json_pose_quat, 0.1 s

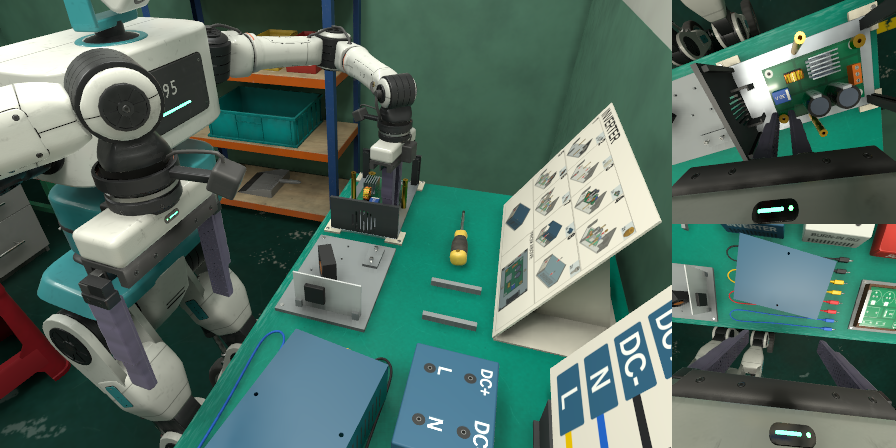R 356 -277 208, 0 0 -100, 0 -100 0, 128. L 431 294 38, 0 0 -100, 13 99 0, 18. Base. Camera 647 -531 579, -32 76 -57, 93 37 -3
{"right": {"position": [0.356, -0.277, 0.208], "rotation": [0.000, -1.000, 0.000, 0.000], "gripper": 0.128}, "left": {"position": [0.431, 0.294, 0.038], "rotation": [0.001, -0.065, -0.998, 0.001], "gripper": 0.018}, "base": [0.000, 0.000, 0.000]}

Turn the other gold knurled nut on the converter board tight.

{"left": {"rotation": [0.001, -0.207, -0.978, 0.001], "gripper": 0.031}}
